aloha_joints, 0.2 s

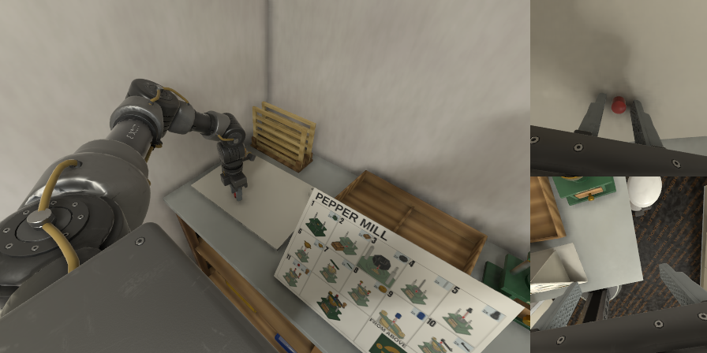R joints 128 43 -125 101 -77 25 143, 516 -367 1166, 0 0 -100, 0 -100 0, 110. L joints 83 56 -121 74 -53 6 94, 491 543 847, 0 0 -100, -29 -96 0, 36. Torso joints 827. Base. Head 42 44. Camera 112 55 1527, 53 48 -70, 67 -74 0
[1.446, 0.984, -2.110, 1.292, -0.928, 0.100, 1.642, 0.32, 2.231, 0.744, -2.186, 1.769, -1.345, 0.433, 2.497, 1.00, 0.827, 0.000, 0.000, 0.000, 0.733, 0.768]

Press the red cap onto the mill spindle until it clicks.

[1.446, 0.985, -2.110, 1.292, -0.927, 0.100, 1.641, 0.32, 2.230, 0.744, -2.186, 1.768, -1.345, 0.433, 2.496, 1.00, 0.827, 0.000, 0.000, 0.000, 0.733, 0.768]
